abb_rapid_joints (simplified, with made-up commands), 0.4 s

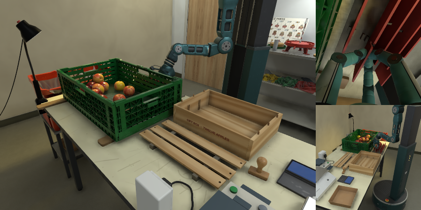R joints 10 -10 103 13 -62 138, 373 -63 65, -3 -21 -98, -90 -41 12, 0, tips 0 -11 153, 5 3 150, -5 3 151. Torso joints 765. Base. Camera 755 1016 532, -26 -85 -45, -96 30 0
MoveAbsJ [10.4,-9.7,103.5,13.3,-61.8,138.1], v10, fine, tool0;
g_MoveTo 0.0;
Set_thumb [0.0,-11.0,152.9];
Set_index [5.1,2.9,150.2];
Set_middle [-5.4,3.1,151.3];
Set_torso [765.1];
Set_base [0.0,0.0,0.0];

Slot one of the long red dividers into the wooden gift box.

MoveAbsJ [10.6,-9.4,115.2,12.3,-73.6,140.8], v150, fine, tool0;
g_MoveTo 43.2;
Set_thumb [0.0,23.3,127.4];
Set_index [-28.8,-17.0,116.3];
Set_middle [29.5,-17.2,115.3];
Set_base [0.2,0.0,0.0];
